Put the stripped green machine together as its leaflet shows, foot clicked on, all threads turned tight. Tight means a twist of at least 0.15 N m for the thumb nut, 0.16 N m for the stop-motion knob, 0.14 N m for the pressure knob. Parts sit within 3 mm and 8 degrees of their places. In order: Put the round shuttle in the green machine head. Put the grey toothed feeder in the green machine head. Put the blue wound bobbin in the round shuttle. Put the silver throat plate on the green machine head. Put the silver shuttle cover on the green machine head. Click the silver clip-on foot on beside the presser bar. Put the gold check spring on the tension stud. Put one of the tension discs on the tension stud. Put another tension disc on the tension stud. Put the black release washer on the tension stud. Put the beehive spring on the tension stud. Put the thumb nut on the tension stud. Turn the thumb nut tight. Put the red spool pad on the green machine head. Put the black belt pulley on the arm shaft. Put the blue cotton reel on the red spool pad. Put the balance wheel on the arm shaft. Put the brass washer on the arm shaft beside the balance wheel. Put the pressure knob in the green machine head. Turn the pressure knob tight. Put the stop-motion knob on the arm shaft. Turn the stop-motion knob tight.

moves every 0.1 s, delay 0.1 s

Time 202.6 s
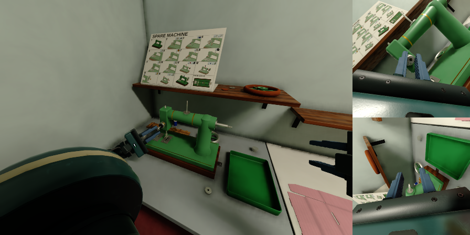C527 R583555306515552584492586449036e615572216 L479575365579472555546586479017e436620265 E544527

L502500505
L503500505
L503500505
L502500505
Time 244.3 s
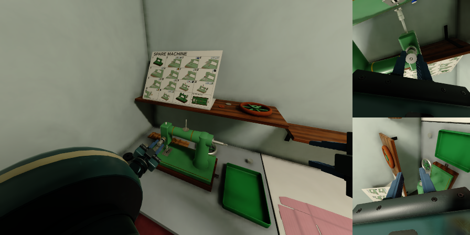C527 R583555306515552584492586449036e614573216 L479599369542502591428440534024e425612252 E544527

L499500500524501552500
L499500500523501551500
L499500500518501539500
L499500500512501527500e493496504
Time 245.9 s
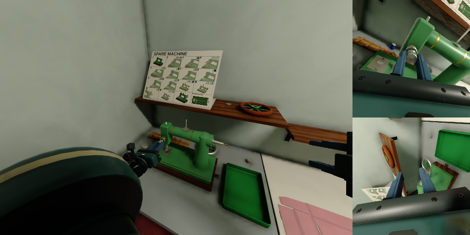C527 R583555306515552584492586449036e614573216 L479599370541502591588474461024e406600263 E544527

L500501500507501517500
L500501500508501519500
L500502500514501530500
L500502500518501540500
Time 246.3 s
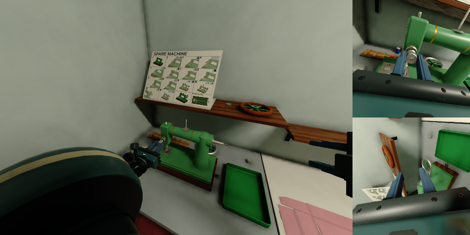C527 R583555306515552584492586449036e614573216 L479599370541502591591502459024e402596267 E544527

L500502500516501535500
L500502500510501524500
L500502500507501519500
L500502500507501517500
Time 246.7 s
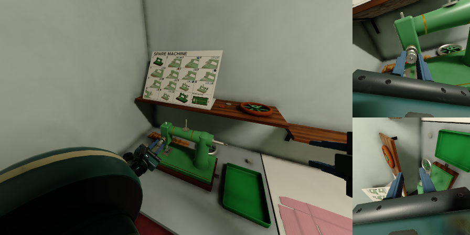C527 R583555306515552584492586449036e614573216 L479599370541501591578552465024e397589274 E544527

L500502500507501516500
L500502500508501519500
L500502500513501531500
L500503500518501543500
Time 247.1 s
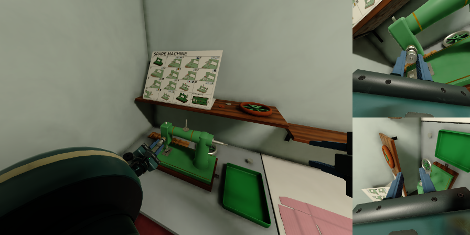C527 R583555306515552584492586449036e614573216 L479598370541501591561574472024e394584279 E544527

L500503500521502549500
L500503500520502546500
L500503500513501531500
hold
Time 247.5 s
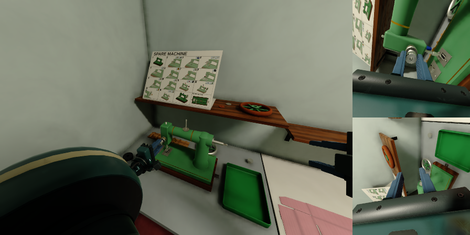C527 R583555306515552584492586449036e614573216 L479598370542501591502600498024e391573290 E544527

hold
hold
L500500500500500500500
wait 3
L500502500489500480510
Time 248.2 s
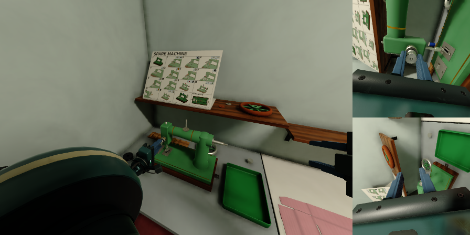C527 R583555306515552584492586449036e615573216 L479598370542501591492600503024e391571292 E544527

L500502500479500459507
L499502500476499450500
L500500500476499450500
L500500500476499451500
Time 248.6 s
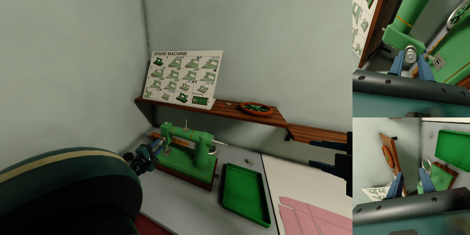C527 R583555306515552584492586449036e615573216 L479599370542502591538591481031e392579283 E544527

L500499500477499450500
L500499500477499450500
L500499500477499451500
L500500500477499451500
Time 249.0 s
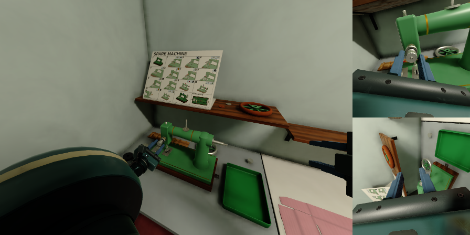C527 R583555306515552584492586449036e615573216 L479599370542502591586532460031e399592271 E544527

L500500500477499450500
L500500500477499450500
L500499500477499450500
L500499500477499451500
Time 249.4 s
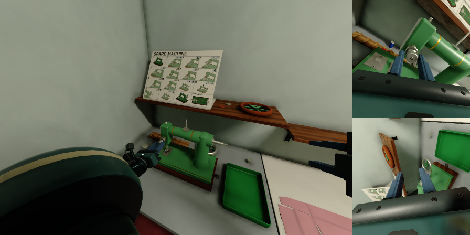C527 R583555306515552584492586449036e615573216 L479599370542502591581454464031e408601261 E544527

L500500500477499451500
L500500500477499451500
L499500500477499451500
L500500500477499451500
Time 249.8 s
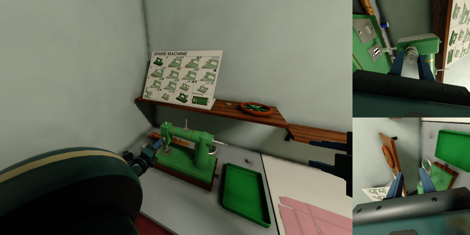C527 R583555306515552584492586449036e614573216 L479599370542502591526404490031e415607257 E544527

L500500500477499451500
L499500500477500451500
L499500500477500450500
L500500501477499451500
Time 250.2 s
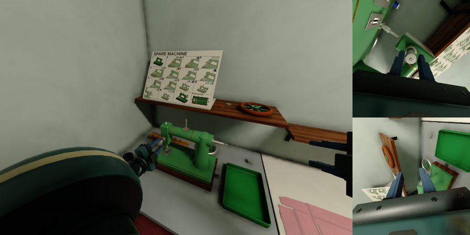C527 R583555306515552584492586449036e614573216 L479599370542502591455413522031e421610254 E544527

L500500501477499451500
L500500500477499451500
L499501500477499450500e526510492
L500500500477499450500
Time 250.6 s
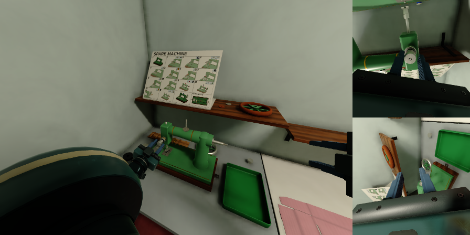C527 R583555306515552584492586449036e614573216 L479599370542502591415466540031e429614251 E544527

L500500500479500454486
L500499500487500471500
L499500500497500494500
L498500501509500520500
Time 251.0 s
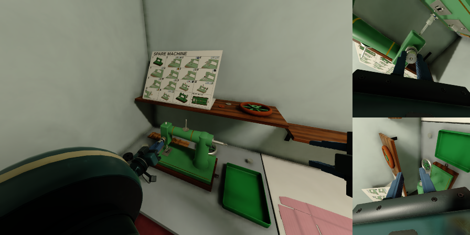C527 R583555306515552584492586449036e614573216 L479599369542502591416539538023e438617249 E544527

L498500501518500540500
L498500501523500549494
L498500501524500552500
L498500501525501553500
